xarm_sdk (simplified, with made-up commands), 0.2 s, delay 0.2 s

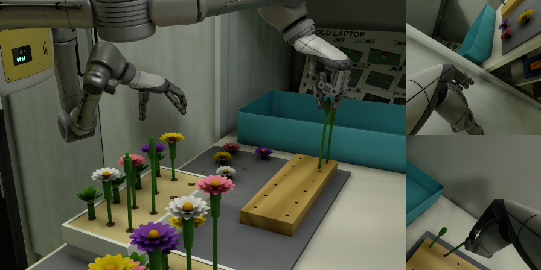R 841 -62 197, 1 0 -100, 95 -31 0, 0, tips 16 38 135, 17 62 136, 7 47 72, -11 44 64. L 396 208 71, 11 37 -92, -95 -24 -21, 104, tips 9 10 133, 25 -112 135, 6 -113 135, -11 -113 131. Base. Camera 769 -1013 459, -19 92 -34, 98 20 -1
right.set_servo_cartesian([841.4, -61.7, 197.5, 179.8, -0.2, 71.8])
right.set_gripper_position(2)
right.move_thumb(16.5, 38.2, 134.9)
right.move_index(17.0, 62.3, 136.2)
right.move_middle(6.7, 47.2, 72.5)
right.move_ring(-10.7, 44.5, 64.2)
left.set_servo_cartesian([396.0, 207.8, 70.6, -167.3, 18.9, -71.7])
left.set_gripper_position(850)
left.move_thumb(8.8, 9.9, 133.1)
left.move_index(24.9, -112.4, 134.9)
left.move_middle(6.5, -112.6, 135.3)
left.move_ring(-11.3, -113.3, 131.3)
base.move(0.0, 0.0, 0.0)

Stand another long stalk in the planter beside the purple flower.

right.set_servo_cartesian([790.8, -105.2, 243.7, 179.9, 0.2, 71.3])
right.set_gripper_position(0)
right.move_thumb(17.1, 46.8, 132.1)
right.move_index(18.1, 55.2, 134.1)
right.move_middle(6.6, 46.9, 73.0)
right.move_ring(-10.6, 44.5, 64.1)
left.set_servo_cartesian([395.9, 207.5, 70.7, -167.3, 19.0, -71.7])
base.move(-0.1, 0.0, 0.0)
